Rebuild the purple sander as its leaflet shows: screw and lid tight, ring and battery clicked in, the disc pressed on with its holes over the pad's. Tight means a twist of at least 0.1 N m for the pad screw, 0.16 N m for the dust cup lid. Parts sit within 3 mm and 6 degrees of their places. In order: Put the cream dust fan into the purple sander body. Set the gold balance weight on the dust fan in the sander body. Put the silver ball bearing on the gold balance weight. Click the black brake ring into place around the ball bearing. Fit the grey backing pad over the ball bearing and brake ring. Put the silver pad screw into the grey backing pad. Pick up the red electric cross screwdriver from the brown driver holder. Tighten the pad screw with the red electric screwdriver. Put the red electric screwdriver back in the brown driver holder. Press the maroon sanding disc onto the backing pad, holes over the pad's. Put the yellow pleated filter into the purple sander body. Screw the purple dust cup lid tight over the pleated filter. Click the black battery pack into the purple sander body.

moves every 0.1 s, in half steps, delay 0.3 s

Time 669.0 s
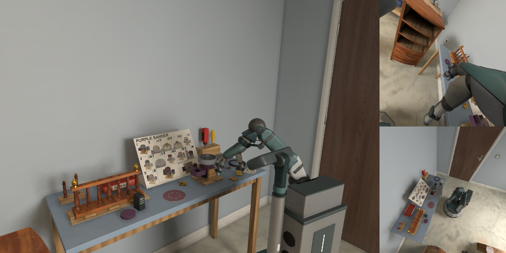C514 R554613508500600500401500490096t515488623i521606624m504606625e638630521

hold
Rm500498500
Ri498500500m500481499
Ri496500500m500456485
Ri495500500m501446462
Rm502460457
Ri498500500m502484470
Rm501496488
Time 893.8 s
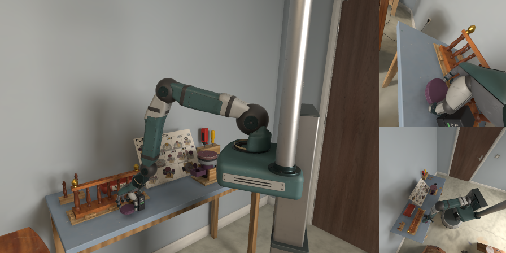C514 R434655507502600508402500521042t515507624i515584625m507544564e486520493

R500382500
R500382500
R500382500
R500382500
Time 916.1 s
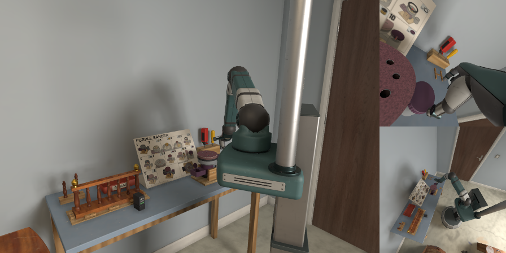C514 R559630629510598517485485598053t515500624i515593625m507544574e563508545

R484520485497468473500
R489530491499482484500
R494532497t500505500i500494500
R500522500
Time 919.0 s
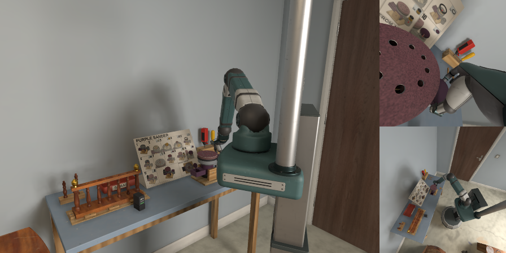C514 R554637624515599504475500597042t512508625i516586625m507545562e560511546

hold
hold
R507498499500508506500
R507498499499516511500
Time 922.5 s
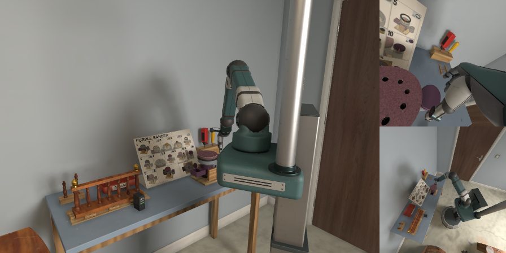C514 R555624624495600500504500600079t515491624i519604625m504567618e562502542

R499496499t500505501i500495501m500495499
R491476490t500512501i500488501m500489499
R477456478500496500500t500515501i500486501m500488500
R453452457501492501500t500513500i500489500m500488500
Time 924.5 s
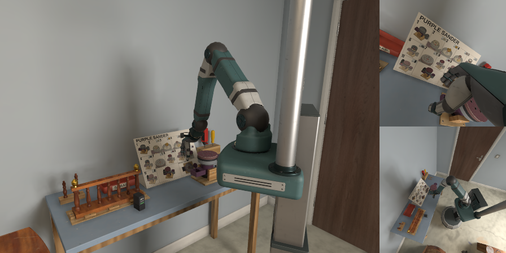C514 R498618572488599496465499594063t515508625i521586625m504586625e533484521

R413524422498478504500
R413526422498478504500
R413526422497478503500
R413528422497478503500
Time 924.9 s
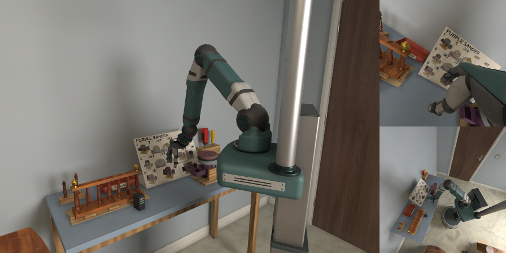C514 R481623556487599493451500587063t515508625i521586625m504586625e522487516

R415528424497480503500
R416532425497480503500
R420534427497480503500
R434536439499484501500
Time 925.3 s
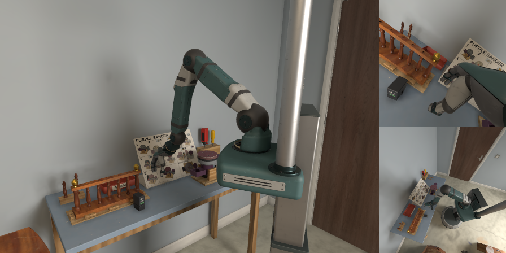C514 R464629540487599489438500578063t515508625i521586625m504586625e510493510

R451532455500488503500
R474518475
R491506490
hold
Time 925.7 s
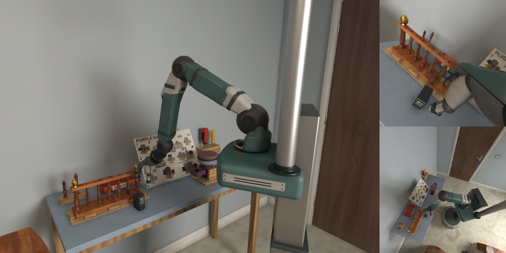C514 R448636526487598486428500569063t515508625i521586625m504586625e500500504

R500500500500500500500
R500504500
R501524501
R500544503500502500500
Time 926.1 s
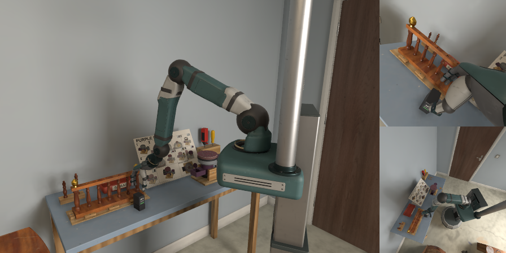C514 R445638523487598486426500567063t515508625i521586625m504586625e497503502

R500550503
R499546501
R500538500
R500530500
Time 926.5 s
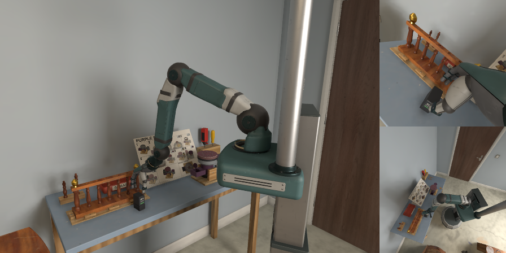C514 R445643523487598486426500567063t515508625i521586625m504586625e496507503

R503518500
hold
R500500500
Rt500504500i500495500m500495500
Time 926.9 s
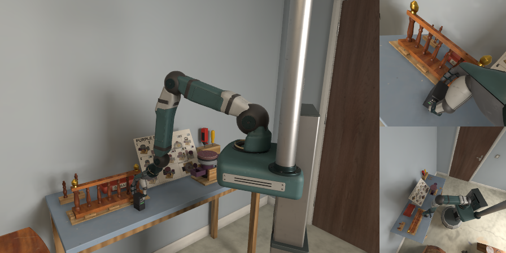C514 R444651523487598485426500567063t515508625i521586625m504586625e493514505

hold
Rt500504500i500495500m500495500
Rt500504500i500495500m500495500
Rt500504500i500495500m500495500
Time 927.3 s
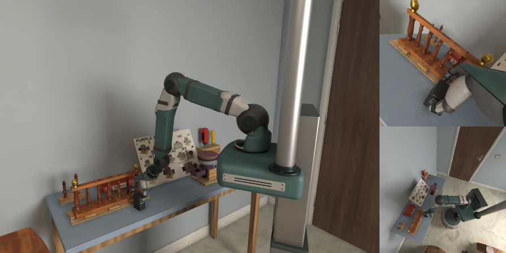C514 R444652523487598486426500567059t515509625i521583625m504584625e493515505

Rt500504500i500495500m500495500
Rt500504500i500495500m500501500
Rt500501500i500499500m500499500
Rt500505499i500497499m500498499
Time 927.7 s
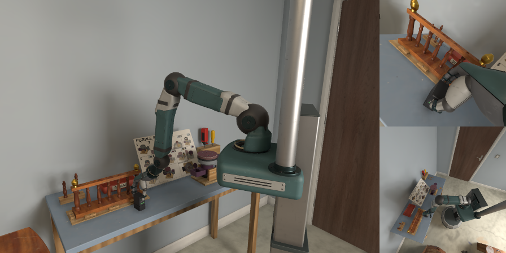C514 R444652523487598486426500567049t515514625i521578626m504578625e493515505

hold
Rt501506500i500496500m500497500
Ri500496500
Rt501505500
hold
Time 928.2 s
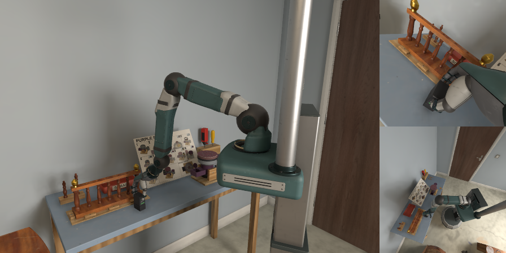C514 R444652523487598486426500567047t515515624i521576625m504577625e493515505

hold
R499500499509484492500
R497500497519468485500
R496500496523460484500
R497500494523460484500
R499502493525460486500
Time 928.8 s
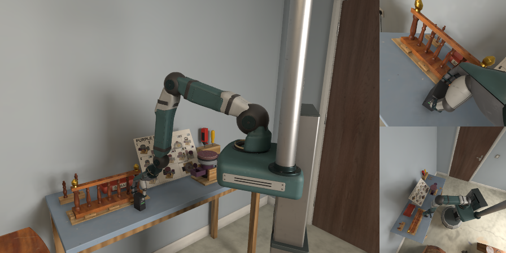C514 R444652523491599489421500562046t516515625i521576626m504577626e493515505

R499502493526460490500
R500502494527460491500t498505499
R500502494526462493500
R500502497517476495500
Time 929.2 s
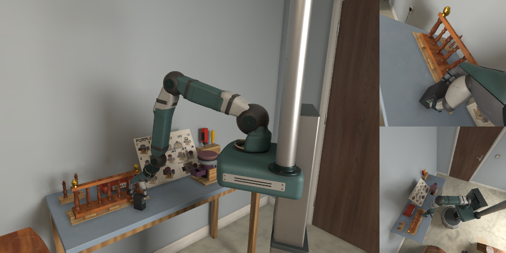C514 R444652523502600506407500536046t516515625i521576626m504576626e492514503

hold
hold
R499492499t500508499i500495499m500498499
R501482501t501514498i500491498m500496498
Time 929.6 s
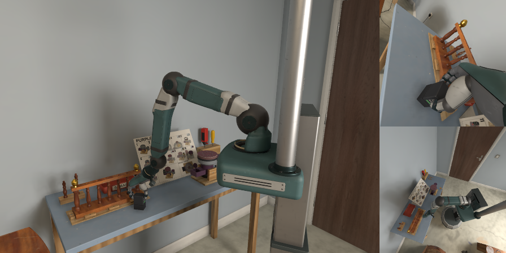C514 R444652523503598522401500516047t515514624i521576625m504576626e491514502

R509468510500502500500t501521497i500487498m500493498
R523456522500506500500
R543448542500512500500t501521497i499487498
R559448562500518500500t501520496i499486497m500492498
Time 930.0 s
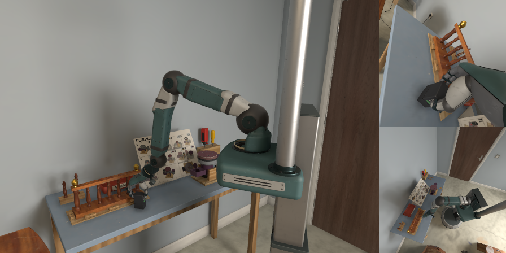C514 R445650523503598522401500516045t515515624i521575625m504576625e492513501

R570454574500522500500
R575462577501522499500
R577468579501522499500
R578472580501524499500
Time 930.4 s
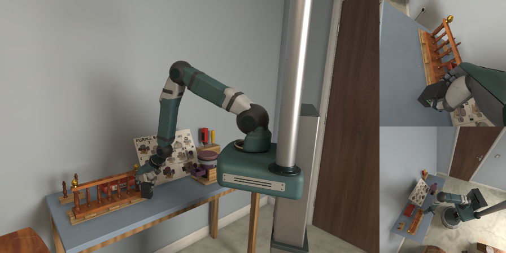C514 R454640532505598521403500526044t515516624i521575625m504576625e498504505

R579474582501524499500
R582476582501524499500
R581478580501524499500
R579480582501524499500
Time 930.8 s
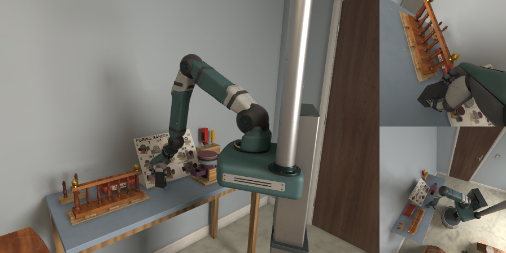C514 R470634548509597520409500541044t515516624i521575625m504576625e509497513

R581480583501524499500
R584482583501524499500
R582486582501524499500
R582488582501522499500
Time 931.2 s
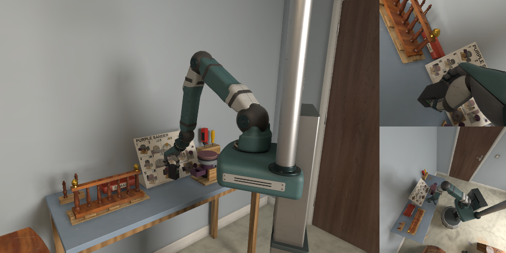C514 R486629565513597519417500556044t515516624i521575625m504576625e520493520

R581492580501522499500
R580496579501522499500
R566504564501518499500
R549510548501512499500
